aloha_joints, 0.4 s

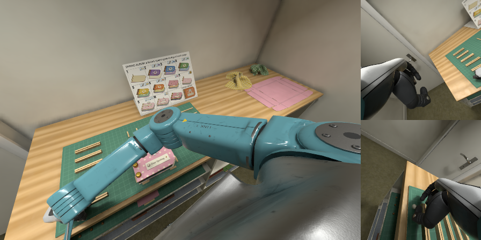R joints 72 -9 -102 82 38 -55 56, 375 199 34, -1 -1 -100, 62 78 -1, 7, tips 18 31 106, 18 63 108, 6 44 74. L joints 52 105 -13 121 101 -79 27, 362 417 406, 0 0 -100, -100 0 0, 13, tips 17 -27 107, 17 -67 108, 6 -44 74. Torso joints 334. Base. Head -37 47. Camera 122 -47 570, 54 -41 -73, -60 -80 0
[0.913, 1.836, -0.232, 2.119, 1.764, -1.384, 0.480, 0.14, 0.017, -0.027, 0.107, 0.017, -0.067, 0.108, 0.006, -0.044, 0.074, 1.264, -0.162, -1.779, 1.428, 0.656, -0.968, 0.978, 0.08, 0.018, 0.031, 0.106, 0.018, 0.063, 0.108, 0.006, 0.044, 0.074, 0.334, 0.000, 0.000, 0.000, -0.644, 0.821]

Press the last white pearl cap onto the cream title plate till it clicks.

[0.916, 1.836, -0.237, 2.120, 1.764, -1.381, 0.480, 0.14, 0.017, -0.027, 0.107, 0.018, -0.067, 0.108, 0.006, -0.044, 0.074, 1.240, -0.163, -1.774, 1.416, 0.630, -0.964, 0.971, 0.08, 0.018, 0.031, 0.106, 0.019, 0.063, 0.108, 0.006, 0.044, 0.074, 0.335, 0.000, 0.000, 0.000, -0.644, 0.821]
